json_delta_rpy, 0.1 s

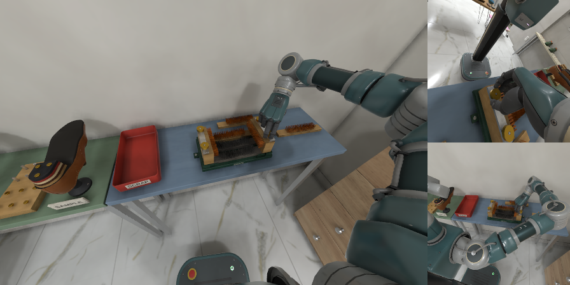R 497 -267 919, -1 0 -100, -79 61 1, 27, tips 16 26 124, 25 67 125, 7 68 125, -10 43 56, -22 42 51. Base. Camera 132 -13 1299, 66 -7 -75, -11 -99 0

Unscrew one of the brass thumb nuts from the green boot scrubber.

{"arm": {"position": {"x": -0.9, "y": -0.1, "z": 0.4}, "rotation": {"roll": 0.4, "pitch": 0.0, "yaw": -10.1}, "grip": 0.31}}
